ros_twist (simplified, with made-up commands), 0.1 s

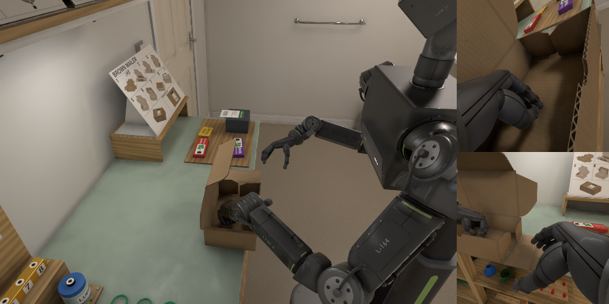R 354 -218 945, 18 65 -74, 98 -8 16, 66, tips 13 1 105, 17 79 105, 3 79 105, -10 80 102, -23 77 91. L 482 6 864, -3 -15 -99, -70 71 -9, 0, tips 10 -35 100, 19 -39 104, 2 -41 104, -10 -42 102, -23 -44 92. Base. Camera 405 683 1599, 11 -82 -56, -99 -13 -1

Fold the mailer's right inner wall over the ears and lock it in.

right_twist: {linear: {x: -0.066, y: 0.032, z: -0.075}, angular: {x: 0.56, y: -0.07, z: -0.19}}
right_gripper: {position: 0.066}
right_thumb: {thumb_x: 0.000, thumb_y: 0.000, thumb_z: 0.000}
right_index: {index_x: 0.000, index_y: 0.000, index_z: 0.000}
right_middle: {middle_x: 0.000, middle_y: 0.000, middle_z: 0.000}
right_ring: {ring_x: 0.000, ring_y: 0.000, ring_z: 0.000}
right_little: {little_x: 0.000, little_y: 0.000, little_z: 0.000}
left_twist: {linear: {x: 0.000, y: 0.000, z: 0.000}, angular: {x: 0.00, y: 0.00, z: 0.00}}
left_gripper: {position: 0.000}
left_thumb: {thumb_x: 0.000, thumb_y: 0.000, thumb_z: 0.000}
left_index: {index_x: 0.000, index_y: 0.000, index_z: 0.000}
left_middle: {middle_x: 0.000, middle_y: 0.000, middle_z: 0.000}
left_ring: {ring_x: 0.000, ring_y: 0.000, ring_z: 0.000}
left_little: {little_x: 0.000, little_y: 0.000, little_z: 0.000}
cmd_vel: {linear: {x: 0.000, y: 0.000}, angular: {z: 0.00}}
